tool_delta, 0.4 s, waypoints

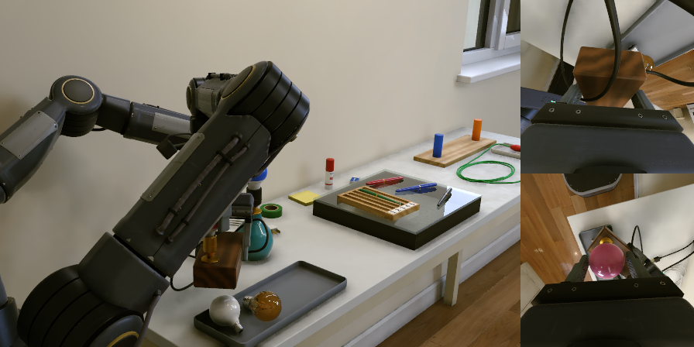R -83 465 1096, -1 100 2, -64 -2 77, 69. L -67 572 1162, -4 86 -51, 100 0 -8, 80. Camera 696, 1 33 94, 100 -2 0

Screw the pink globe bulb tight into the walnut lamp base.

R500500500500500482487 L500500499501500501490
